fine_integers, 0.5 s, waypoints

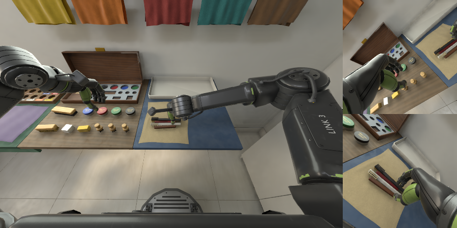R 466 -1 871, 1 1 -100, 99 17 1, 26, tips 15 26 125, 23 67 125, 6 67 125, -10 40 66, -21 39 60. L 426 288 1017, -1 0 -100, -100 10 1, 30, tips 15 -24 125, 21 -68 125, 4 -69 125, -12 -70 122, -28 -70 109. Base. Head 0 49. Camera 101 2 1329, 66 0 -75, 0 -100 0
46594,-54,87074,20235,23991,162,2581,1471,2628,12452,2349,6690,12498,586,6727,12520,-1002,3996,6584,-2122,3888,5956,42608,28762,101706,21069,-23281,-95,2989,1511,-2380,12464,2090,-6845,12548,411,-6894,12546,-1242,-6959,12175,-2771,-7007,10899,0,0,0,17,8499

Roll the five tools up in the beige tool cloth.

41017,-4337,86221,18521,25309,50,2604,1484,2581,12451,2347,6697,12496,583,6735,12517,-1015,4007,6502,-2091,3880,5964,40593,19545,91547,19394,-24714,-62,2588,1465,-2579,12444,2089,-6710,12537,413,-6780,12525,-1244,-6748,12175,-2763,-6943,10899,-8,3,1,22,8495
